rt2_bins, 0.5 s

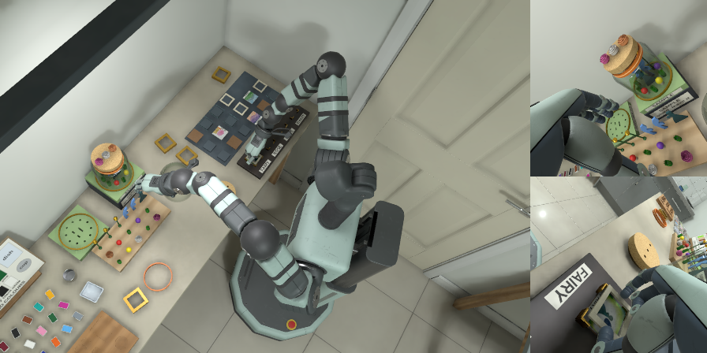R 320 -285 31, 0 0 -100, 30 95 0, 26, tips 13 13 91, 13 66 92, 5 38 54, -9 36 48. L 561 37 267, 0 0 -100, -100 0 0, 81, tips 13 10 103, 18 -89 104, 3 -89 105, -11 -90 102. Base. Camera 278 449 1526, -1 -41 -91, -95 -28 14

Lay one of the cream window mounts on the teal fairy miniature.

0 128 128 122 128 128 128 221 128 128 128 128 128 128 128 128 128 128 128 128 128 128 128 128 128 128 0 128 128 128 128 128 128 128 128 128 128 128 128 128 128 128
